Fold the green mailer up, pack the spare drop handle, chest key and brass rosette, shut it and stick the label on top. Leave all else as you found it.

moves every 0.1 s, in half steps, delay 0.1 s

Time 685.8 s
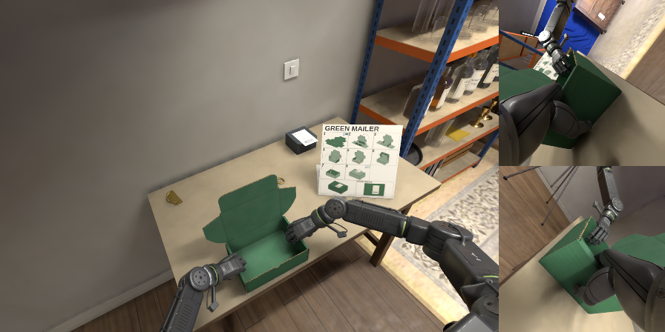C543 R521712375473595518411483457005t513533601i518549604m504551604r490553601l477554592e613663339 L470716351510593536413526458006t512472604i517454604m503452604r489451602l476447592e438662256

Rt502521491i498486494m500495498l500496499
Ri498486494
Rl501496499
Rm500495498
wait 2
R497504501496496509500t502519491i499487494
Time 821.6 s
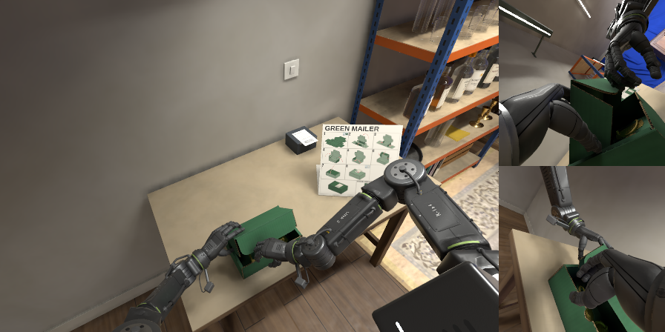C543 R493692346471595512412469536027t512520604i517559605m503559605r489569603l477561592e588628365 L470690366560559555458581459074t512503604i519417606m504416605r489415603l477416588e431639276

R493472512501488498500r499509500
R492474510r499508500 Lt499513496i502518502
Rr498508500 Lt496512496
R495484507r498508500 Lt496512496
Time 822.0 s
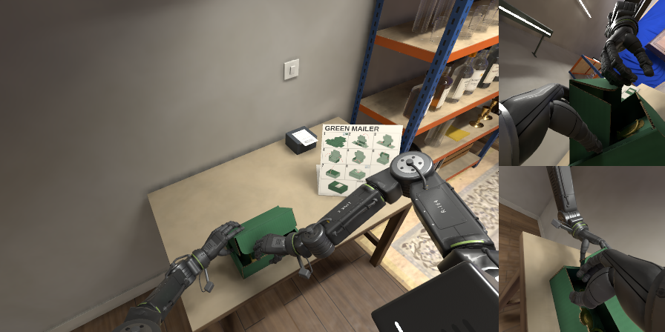C543 R493690347473596508408472528027t512519604i517559605m503559605r491564603l477560592e590623365 L470690366560558555458581459075t513503604i518415605m504416605r489415603l477416588e431639276

Rr498508501 Lt497512496
Rr498507501l499502500 Lt495512496
Lt499512496
R499494504r497507500l498503500 Lt495512496i502520502
R500502500r497507500 Lt497512496
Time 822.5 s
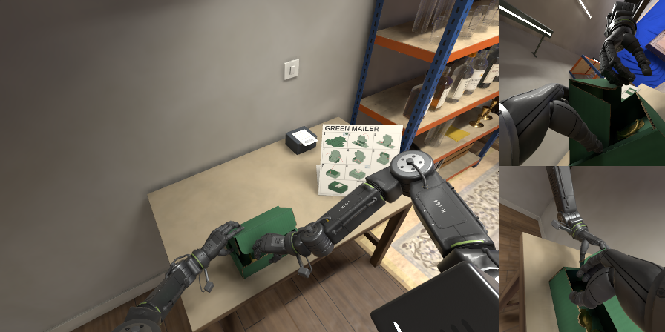C543 R493690347473596507408472528027t512519604i517559605m503559605r491562603l478559592e590623365 L470690366560558554458581459075t513503604i518415605m504416605r489415603l477416588e431639276

R503506497502498501500r497506500 Lt499513496i502520502
R505508498501494498500r497505500l498503500 Lt496512496
R508506501499486491500r497504500e494472500
R509500505498478484500r497502500e484446498
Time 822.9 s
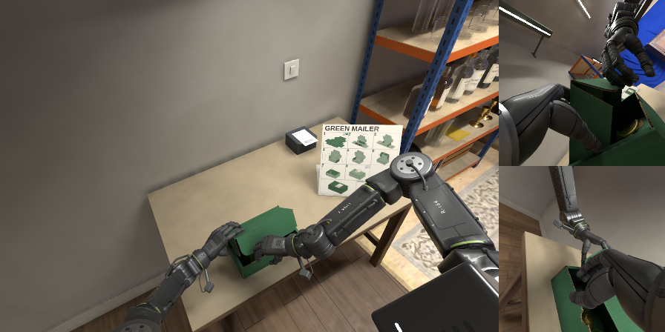C543 R493691346473596508408472526027t512519604i517559605m503559605r490564603l477561591e590624365 L470690365560559554458581460073t512503604i519418606m504416605r489415603l477416588e431639276

R509494510498472478500r498501500 Lt500514496
R510490512496470477500r499499500 Lt497513496i500515501
R508486514497474480500r499498500 Lt498514496i500513501
R503480514497480486500r500498499l498501501 Lt500514496i500512501
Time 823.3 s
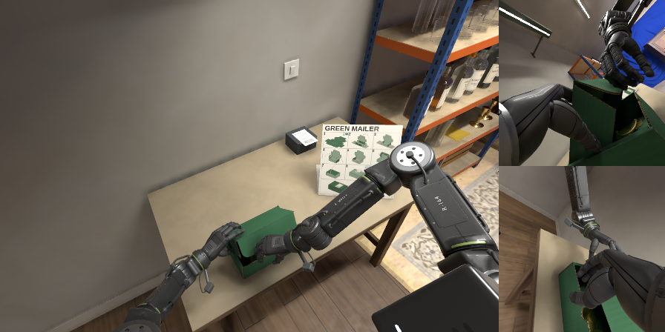C543 R495692347483598503402483512027t512519604i517559605m503559605r488564603l477561591e586613364 L470691365560559554457581460071t512502604i520421606m504416605r489415603l477416588e431639276

R499476515499488491500r500498499 Lt497514496i500511501
R496474516r501498499 Li499510501
R496480511r501498500 Li499505500
Rr501498500l497502500 Lt499515495i499503500
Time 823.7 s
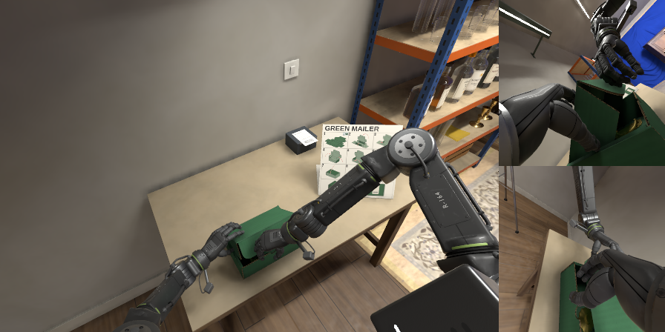C543 R496689349489599500401489503027t512519604i517559605m503559605r488561602l478561592e581601361 L470691365560559554457581460068t511501604i519424607m504416605r489415603l477416588e431639276

Rl496502500 Li499502500
Rl496503500 Lt499515496i499500500
Lt498514496i499500500
R499498502500502500500l495503500 Lt501515496i500498500
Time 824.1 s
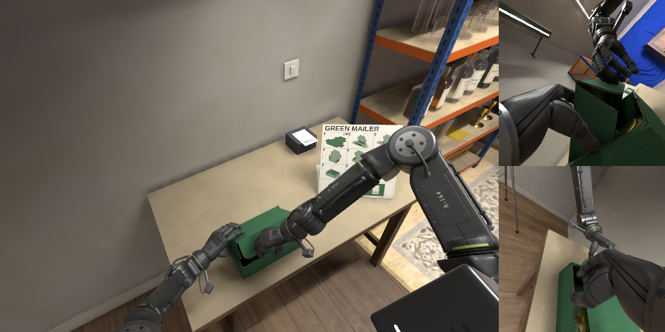C543 R496688349490599500401490502027t512519604i517559605m503559605r489560602l478560592e580599360 L470691365560559554457581460068t511500603i518423606m504416605r489415603l477416588e431639276

R496502500501510509500 L505512504499506504500t500516496i500498500
R490504498502518518500l495503500 L507512505495512509500t497515496i500497500
R487506499503526527500l495503500 L509512504491518513500i500497499
R487508499504530529500l495504500 L511514504488520515500t497516496e518500526
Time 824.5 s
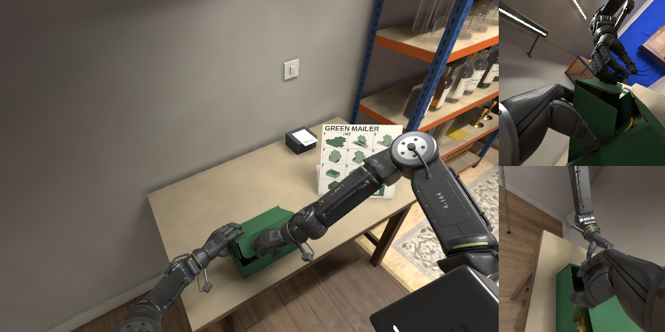C543 R494689349484599503402484509027t512520604i517559605m503559605r489560602l477560592e584605363 L470691365560562551453579460069t512499604i517419606m504416605r489415603l477416588e432638277

R485508499505532532500l496504500 L509514504491516512500i501499500e515508517
R484508498505534532500 L507514503495510509500t499516496i502500500e511516511
R485508499507532533500l497504500 Lt501517496
R487512499511530532500 L504514500499504504500t497516496
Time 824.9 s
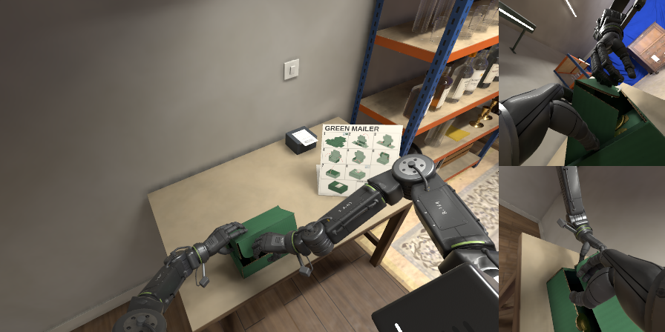C543 R492690349467594511410466526027t512520604i517559605m503559605r489560602l476560591e591626365 L471692365559569542444573460071t511499604i516415605m504416605r489415603l477416588e433636280

R489514500513528533500 L504514500499504502500
R489514500513526533500l497505501 L504514500497506501500t498517496i502502501
R489514500513526533500e492586476 L506514500
R489514500513526533500 L506514500499504504500t497517495
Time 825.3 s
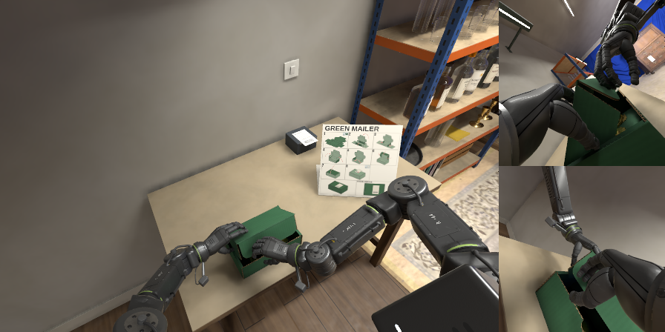C543 R489692349453585524423447536027t512520604i517559605m503559605r489559602l476561592e593643362 L471692365559570540442571460070t511499604i517415605m504416605r489415603l477416588e433636281

R491510501510520525500l497503500 Li502502501
R495506502 Lt498517495
Rl497502500
Rl497501500 L504512501501502498500t499517496
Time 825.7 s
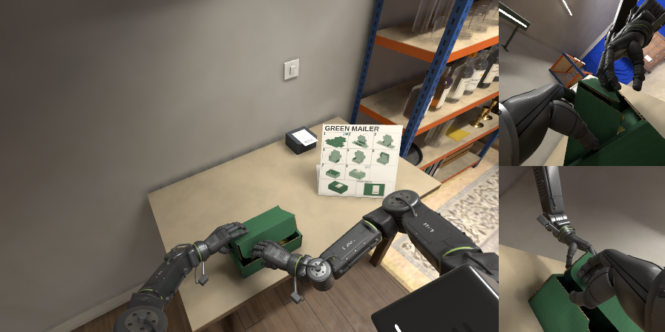C543 R488694349446577534435436540027t512520604i517559605m503559605r489559602l476562592e592653359 L471692365558571539441570460070t511499604i518416606m504416605r489415603l477416588e434635281

Lt497517495
Lt498517496
Rl497500500 Lt499517496
R499504502l498500500 L506514500498506506500t497516496
R502508501 L508516501494510510500i501501500
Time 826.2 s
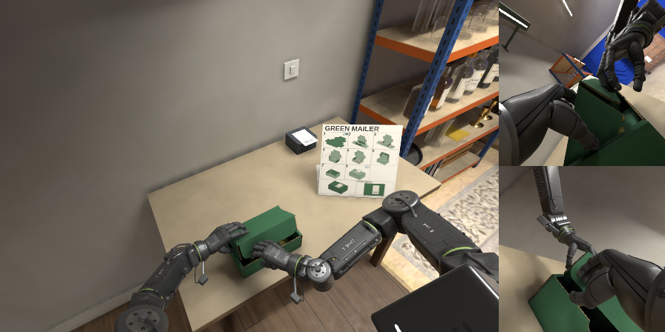C543 R488694349445576534435436540027t512520604i517559605m503559605r489559602l475562592e591654359 L471692365559571539441570461070t511499604i518416606m504416605r489415603l477416588e434635281

R502514501l498500500 L510516502492514516500e515508523
R502514501 L512518502492516516500i501501499
R502514501r500501501l498500500 L513518501492514516500
R502510501 L512518502492512516500
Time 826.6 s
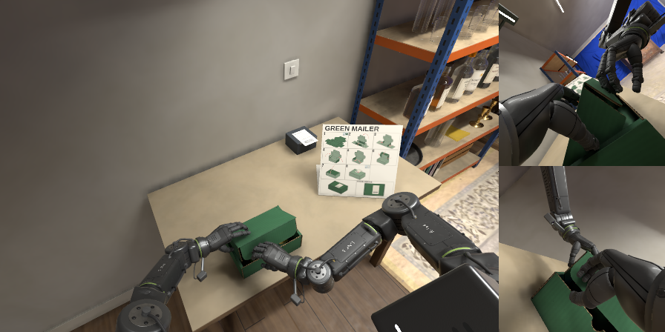C543 R488696348445576534435436540027t512520604i517559605m503559605r489558602l476561592e591655358 L472693365555577531433564462069t510499604i518417605m504416605r489415603l477416588e435633284

R502510501 L511518500492512516500t498517495e514504518
R502508501 L511518500492512514500e514508514
R502508501r500502500 L511520500492510514500i501500501e513510511
R501504498r500503500 L508520501494508515500t499516496e512508513
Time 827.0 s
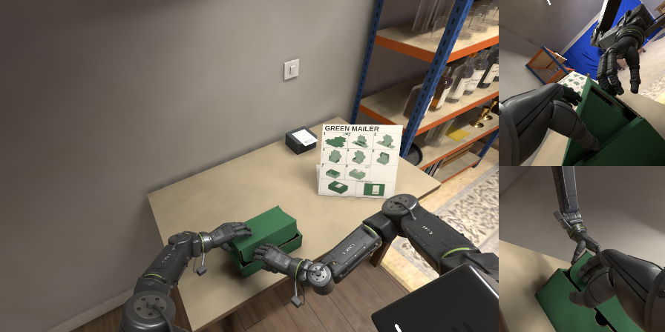C543 R488698348445576534435436540027t512520604i517559605m503559605r490558602l475560592e592656358 L473693365549584524425555464070t510499604i518417605m504416605r489415603l477416588e437631286

R501504498 L509520499494508515500t498516496i501500501e512506513
R501502498 L507520498494508515500e511506511
R500502500r500503501l498502500 L507520498492508514500t499516496e513504511
R501504498r500503501l498502500 L507522498494506515500t498516495e510508512
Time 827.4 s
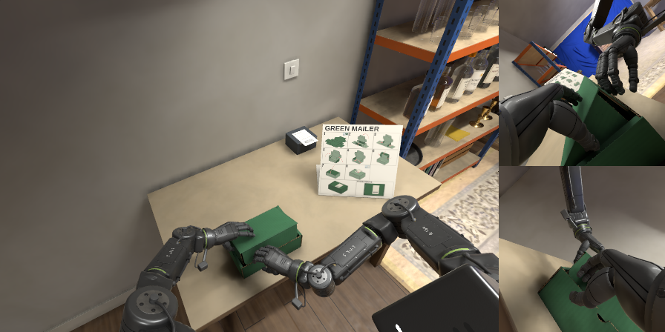C543 R489699347445577534435436541027t512520604i517559605m503559605r490559602l475559592e592657357 L474694365542589518419546465071t510500604i518416605m504416605r489415603l477416588e438629288

R501504498 L507522498494506515500e511510515
R501504498 L505522498494506515500e510508508
Rl498502500 Lt500516496e509512510
R500500500500500500500r499502500 L501518498498504506500t498515496
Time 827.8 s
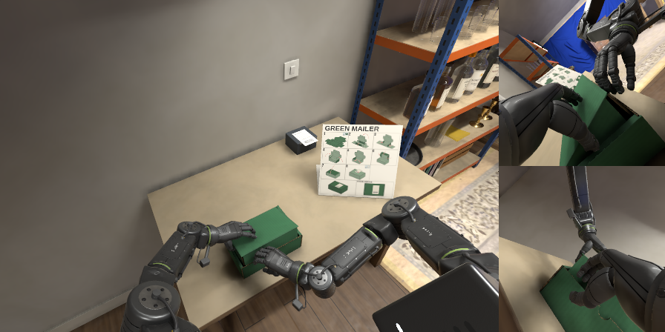C543 R489700346445577534435436541027t512520604i517559605m503559605r490560603l474560592e592658357 L475695365535593514414537466071t510500604i518416605m504416605r489415603l477416588e439627290

hold
Rr499501500 Lt500515496
Lt497515496
R501498503t500499500i500502500m500502500r500502500 Lt498515496
R527484508l499503501 L499510497497500507500t499515496
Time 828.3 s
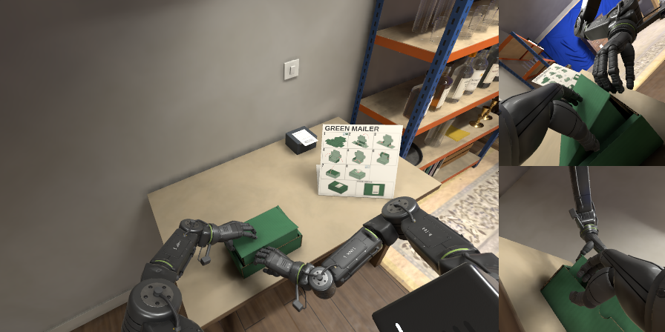C543 R489700346445576534435436541027t512520604i517559605m503559605r489560602l473560592e592658357 L475695365532594512412535467071t510500604i518416605m504416605r489415603l477416588e440627290

R557468518t500498500r500503500e561470508 L497502497493498519500e501484503
R570462529496502494500t500497500i500502500m500502500l499504500e575454512 L497500497491498524500t498515496
R565466536492502486500t500498500r500501500e566444512 L498496495491502524500t499501500e508480507
R550480538485504477500t500497500i500503500m500503500r500501500l502504499e543444512 L498498493491504524500t501493503i499503500e509488510
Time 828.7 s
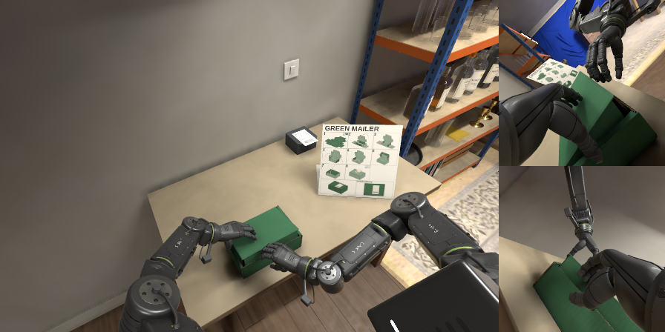C543 R496697349446577534435436541030t512518604i517561605m503561605r489563602l473563593e600654358 L474696365524597509410526465080t509513601i519414605m504416605r489415603l477416588e440624290

R531490542483504472500i500502500m500502500l504501500e520444514 L497502492491506522500t501492504i498503501
R518498543480504469500t500497500i500503500m500503500r500503500l504502500e502444516 L498504495491504522500t501494502i499504501e512496513
R512504541480504469500e494448515 L498506495492504521500t501497501i499504501
R511514532483504476500e492466510 L500506496495504519500t503499500
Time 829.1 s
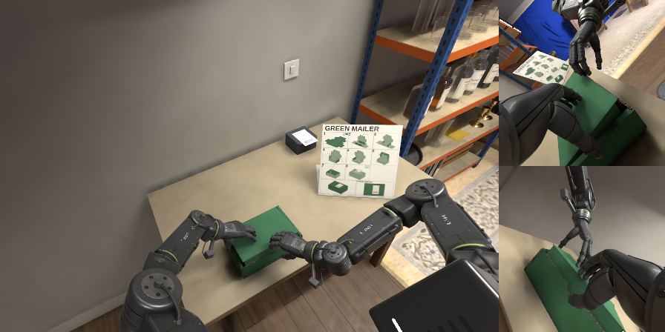C543 R504695357459587527427451548036t512515604i517564605m503564605r489564602l476566592e605643360 L474696364511599504407512466080t510507604i518414605m503414605r489415603l477416588e442621292

R509524521 L500504494495504518500t503500500i500504500m500502500e512498513
R506528511 L493486491497502514500m500503500
R503526503 L479462483497502507500i500502501m500503501
R500522500 L467442479i500499500
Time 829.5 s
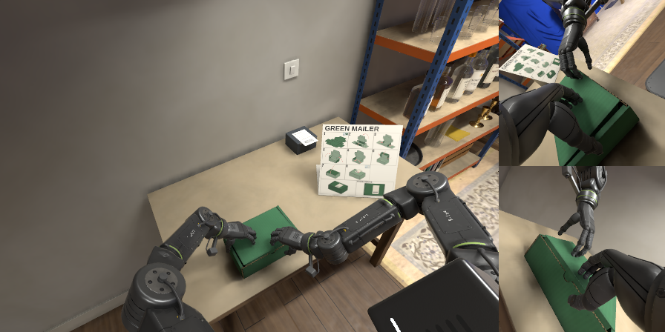C543 R506699361469593521424462553039t512514604i517565605m503565605r489566602l477567592e605640361 L473697363501600500405501468076t512505604i517418605m503415605r489415603l477416588e443618293

R501520498 L466436478i500498500m500499500e475478469
R501514498 L472450483m500499500e480492479
Rm501500500 Li500498500e488504487
Rm501500501
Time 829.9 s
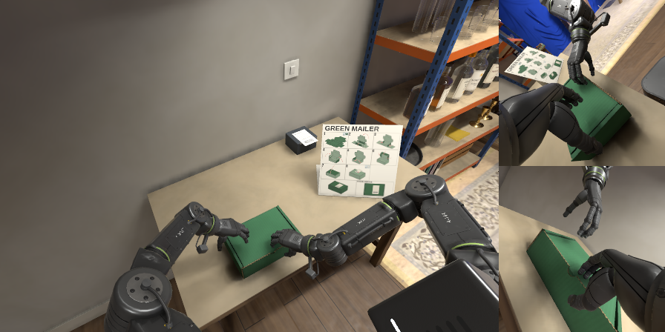C543 R506702361469593521424462552039t512514604i517565605m503566605r489566602l477567592e605642361 L467688360499600500405499468076t513505604i517417605m503416605r489415603l477416588e439613288

hold
hold
hold
R500476500m500499501 L498494495503486497500t500498501i500501500m500501500r500501500l500501501
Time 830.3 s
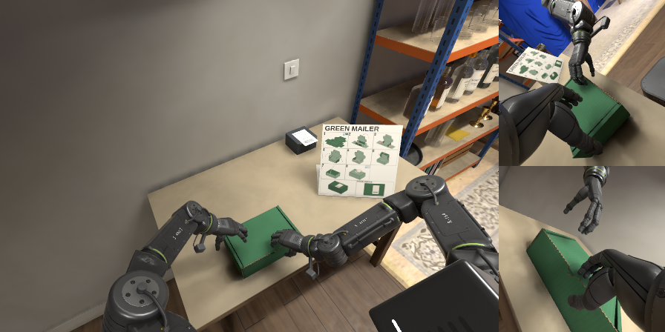C543 R506703361468592522424462552039t512514604i518565605m504566605r489566602l477567592e605642361 L467687360499600500405499468077t513505604i517416606m503416606r489415603l477416588e438613287

R508450507m500498501r500499500 L497492492506474496500t500495501r500505500l500503502
R532432529498498495500 L494488487507464492500t500484501i500506501m500503500
R560430551495496492500m500499500r500498500l500499500e565426493 L495486485507462492500t500496500i500504500m500504500r500503500
R580436569494496489500t501505500i500497500m500499500e584420483 L495486485507462492500t500499499m500504500r500504500l500503501
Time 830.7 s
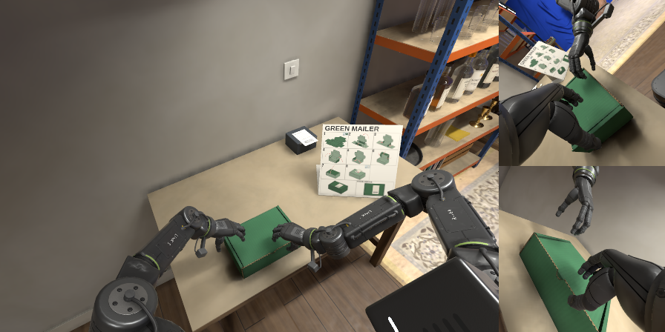C543 R509695365470593521423464552039t512514604i517565605m504564606r489565602l477567592e608638361 L466686359502600503411503454065t513496605i517419606m503418605r489420603l477420590e435611283

R588438579494496489500t501502500i500498500e580422475 L496488488509462493500t500501499i500501499m500504500r500504500l500504501
R588442583492496488500t501504500i500498500m500498500l500499500e576428469 L496490488509462493500i500503500m500505500e485494477
R583446579493498491500t500499500m500499500e562434468 L495490485510462491500t500496500i500504500m500505500r500504500l500502500e484486468
R556460554494498493500e538456478 L493488484508462490500t500496500i500504500m500505500r500504500e486486469
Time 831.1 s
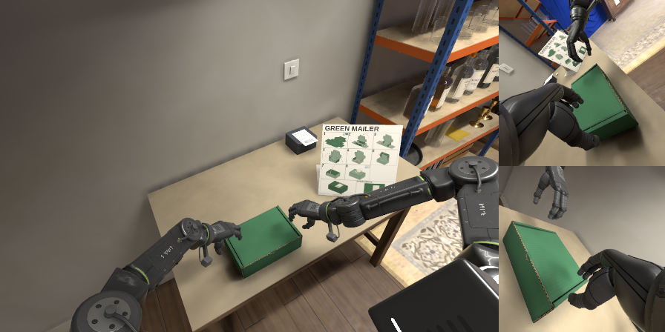C543 R524685378476596516419471552034t513517604i517563605m504563605r489564602l477566592e623624357 L465684357505599509425510435060t513496605i517423606m503423605r489424603l478427592e431608276

R529476526 L495486485507462492500t500495500i500503500m500505500r500504500l499501499
L494488487507462492500t500496500i500504500m500505500r500504500l499500499
R502496501 L494488487509462493500t500496500i500504500m500505500r500505500l499500499
L494490487509462493500t500496500i500504500m500505500r500505500l499498498
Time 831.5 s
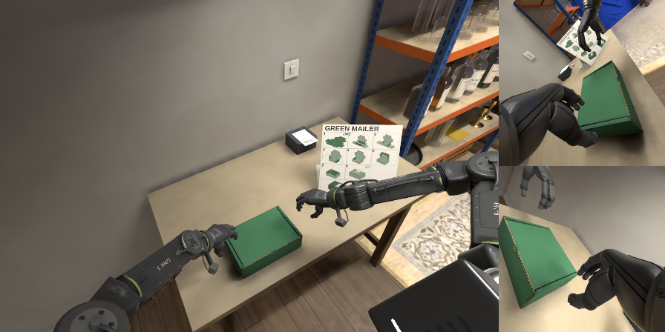C543 R530682383478597514418474552035t513515604i517563605m504563605r489564602l477566592e628618354 L464682356508599515442517420050t513491605i517427606m503429606r489429602l478431593e430603271

L497490486507462492500t500496500i500504500m500505500r500505500l499493498
L496488488507462492500t500496500i500504500m500505500r500505500
L496488488507464492500t500496500i500504500e498490489
L497492490506474496500i500505500e494504489
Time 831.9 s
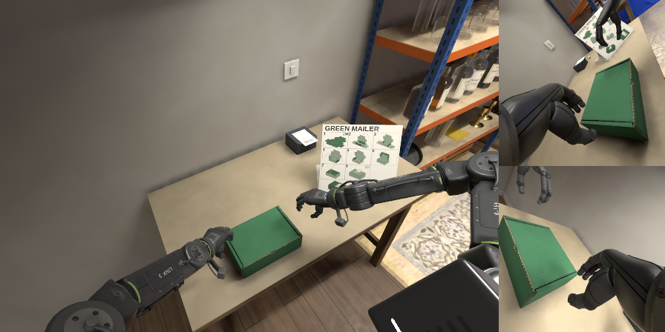C543 R530682383478597514418474552035t513515604i517563605m504563605r489564602l477566592e628618354 L463681354508597522463524410040t513487605i517432606m503435606r489435603l477425592e431597269

Lt500495499i500503499m500502499l500501500
Lt501489498i500506499m500504499
Lt500501500i500501500m500501500l500508500
L501496498t500503501
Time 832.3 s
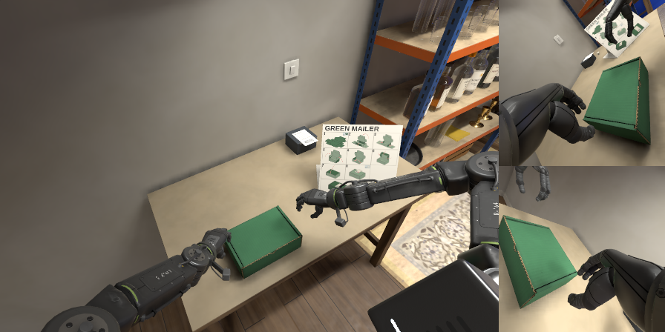C543 R530682383478597514418474552035t513515604i517563605m504563605r489564602l477566592e628618354 L463681353507597525472526408028t513479603i517438605m503438605r489436603l477426592e430597267

Lt499506501m500498500l500505500
Lm500499500l500503500
L501496498
L507496505502502501500
L517496513504504500500
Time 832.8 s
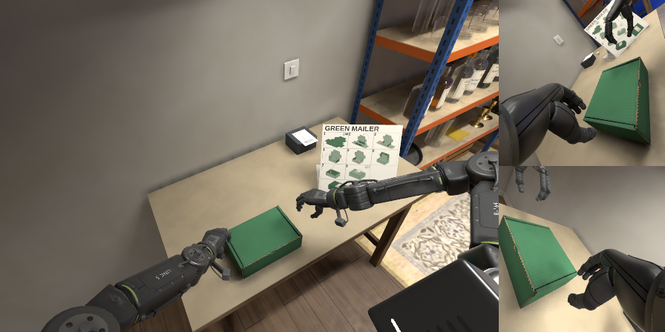C543 R530682383478597514418474552035t513515604i517563605m504563605r489564602l477566592e628618354 L463680354507597525471526408035t513485604i517437605m503437605r489436603l477434592e430597267

L527494525506508500500e495534518
L538492536511512500500e494544521
L547488546515514499500e491560522
L554482555520514499500e493570525
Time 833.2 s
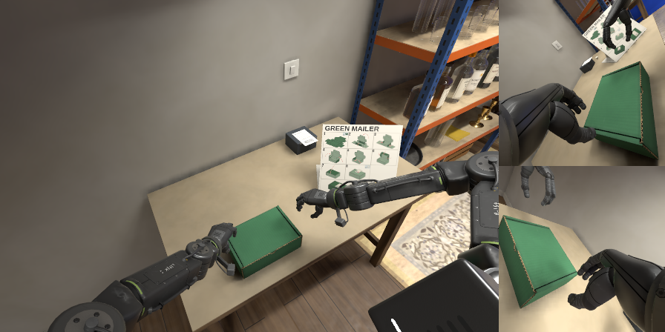C543 R530682383478597514418474552035t513515604i517563605m504563605r489564602l477566592e628618354 L468680359509595528466530411035t513485604i517437605m503437605r489436603l477435592e430600269

L558478561521514495500e493584525
L557472565524514494500e496596526
L548468565526510493500e497606520
L533466564527506491500e501616513
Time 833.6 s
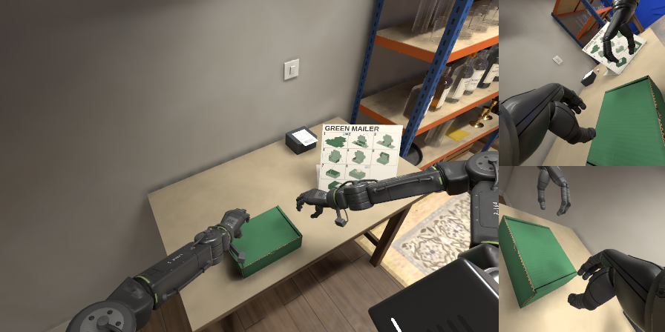C543 R530682383478597514418474552035t513515604i517563605m504563605r489564602l477566592e628618354 L478676370513591539460541418035t513485604i517437605m503437605r489436603l477435592e429612274

L515464561528502489500e502620505
L491466557528498487500e507626498
L466470549527494485500e512628490
L440480539527488485500e516628480
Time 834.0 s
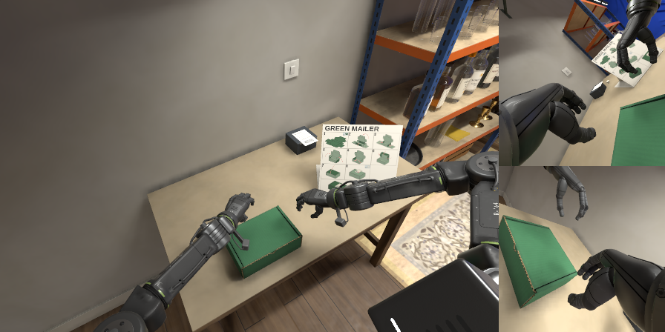C543 R530682383478597514418474552035t513515604i517563605m504563605r489564602l477566592e628618354 L480670382520582553463557427035t512485604i517437605m503437605r489436603l477435592e430635276

L416492528525484486500e520622471
L395506516522480487500e524614466
L381518503520476488500e526604461
L371530489519474490500e527594457
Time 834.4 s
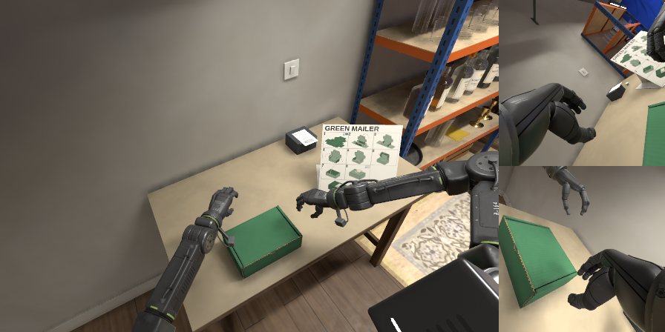C543 R530682383478597514418474552035t513515604i517563605m504563605r489564602l477566592e628618354 L467669387521574564473567431035t512485604i517437605m503437605r489436603l477435592e432650272

L367540477516472493500e526584454
L371546468513470494500e526572454
L382548461510472497500e525560458
L398544459509474499500e523550464
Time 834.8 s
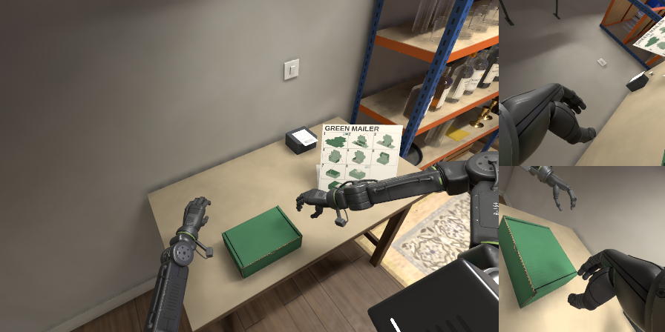C543 R530682383478597514418474552035t513515604i517563605m504563605r489564602l477566592e628618354 L444676384514567573488574434035t512485604i517437605m503437605r489436603l477435592e436664264

L418538462506480500500e519540469
L441528469504484500500
L465516480502490501500
hold
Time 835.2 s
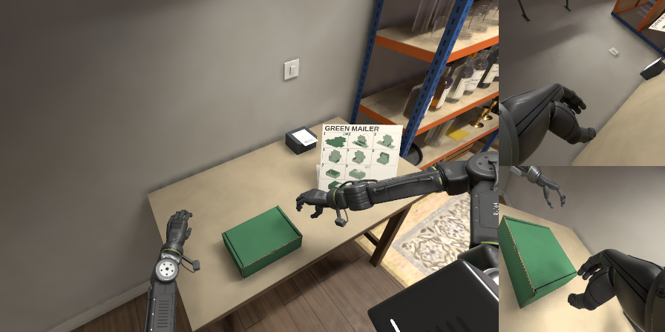C543 R530682383478597514418474552035t513515604i517563605m504563605r489564602l477566592e628618354 L429683378505564576496577436035t512485604i517437605m503437605r489436603l477435592e439671257

hold
hold
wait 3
L503494497
hold
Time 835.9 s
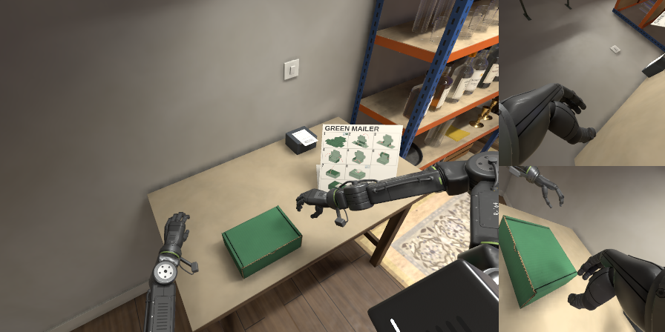C543 R530682383478597514418474552035t513515604i517563605m504563605r489564602l477566592e628618354 L428683378504564576496576436035t512485604i517437605m503437605r489436603l477435592e439672257

hold
L503494499
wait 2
R510494468500488496500
R518492436497474492500e520498486
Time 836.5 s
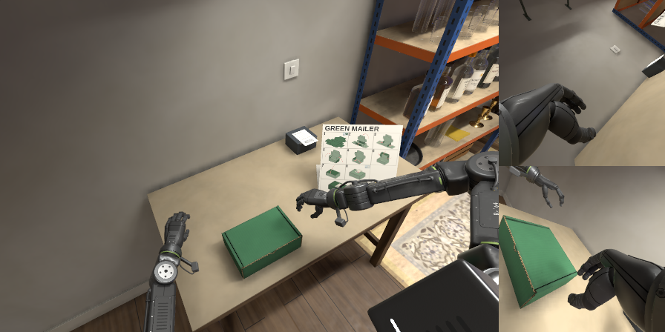C543 R530682383478597514418474552035t513515604i517563605m504563605r489564602l477566592e628618354 L429683378504564576496577436035t512485604i517437605m503437605r489436603l477435592e439671257

R525492413496464488500e529500481
R527492408496460488500e534504479
R527492408496460488500e529512479
R525492413494462489500e524516481
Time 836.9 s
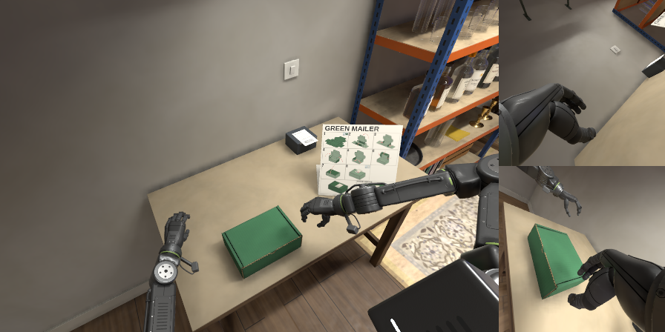C543 R533681371482598509409480537035t513515604i517563605m504563605r489564602l477566592e633617351 L429683378504564576496577436035t512485604i517437605m503437605r489436603l477435592e439671257

R517494438495472492500
R508494467
hold
hold
